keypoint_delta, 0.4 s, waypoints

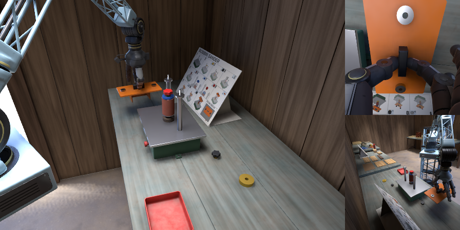R -176 500 1136, 1 100 -1, -35 1 93, 9, tips 0 -17 175, 30 94 177, 0 15 177, -30 98 175. Camera 663, 0 52 86, 100 1 0

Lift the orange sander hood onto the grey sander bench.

R497570503499500512499499492t500524487i500500500m500461477r500500500
